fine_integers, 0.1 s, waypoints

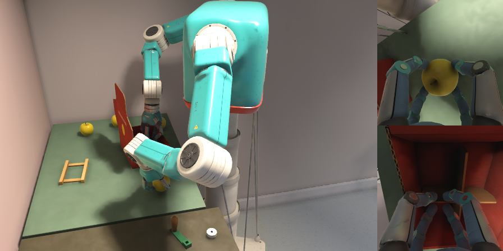R 294 18 64, 7 1 -100, 98 -19 6, 17, tips 0 -15 123, 15 0 123, 0 15 123, -16 0 123. L 184 269 48, -13 -48 -87, -78 59 -21, 52, tips 0 32 123, 32 0 122, 0 -33 123, -33 0 123. Base. Camera -93 1146 733, 18 -87 -46, -98 -20 0
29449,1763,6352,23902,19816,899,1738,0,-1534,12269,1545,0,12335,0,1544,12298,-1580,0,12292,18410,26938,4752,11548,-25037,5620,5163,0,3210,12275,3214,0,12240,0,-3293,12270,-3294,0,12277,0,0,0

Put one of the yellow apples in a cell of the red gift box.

29469,1340,10920,23902,19802,890,1918,0,-1734,12269,1621,0,12339,0,1569,12296,-1684,0,12293,18705,23490,7188,9856,-25921,5436,3772,0,1544,11650,878,0,11346,0,-934,11350,-942,0,11413,4,-2,4
